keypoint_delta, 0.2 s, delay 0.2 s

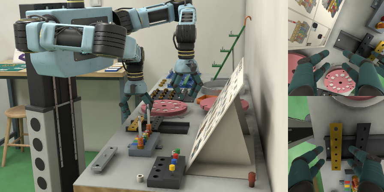R -41 425 1355, 1 100 0, 97 -1 -23, 60, tips 19 -38 131, 19 38 131, -19 38 131, -19 -38 131. L 145 351 1345, 0 100 0, -98 0 -20, 32, tips 19 24 131, 19 -24 131, -19 -23 131, -19 23 131. Base. Camera 1302, -1 25 97, 100 4 0

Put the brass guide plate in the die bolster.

R501524498527500496469501509t500516500i500484500m500484500r500516500 L500500500496500499505500501t500500500i500500500m500500500r500500500 B500500500
